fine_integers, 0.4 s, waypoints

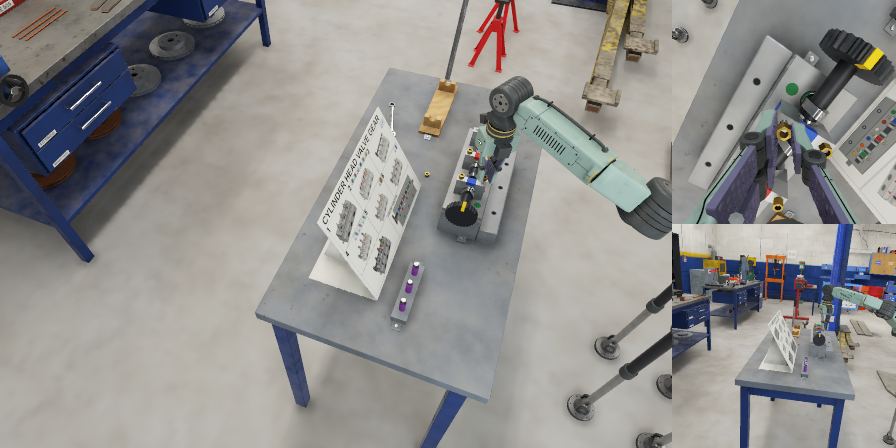R 715 228 195, 0 0 -100, 67 74 0, 12. Base. Camera 499 1117 1107, 38 -47 -80, -80 -60 -3
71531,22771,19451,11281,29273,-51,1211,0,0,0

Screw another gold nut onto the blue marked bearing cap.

71684,22658,18994,11236,29276,44,672,-1,-3,0
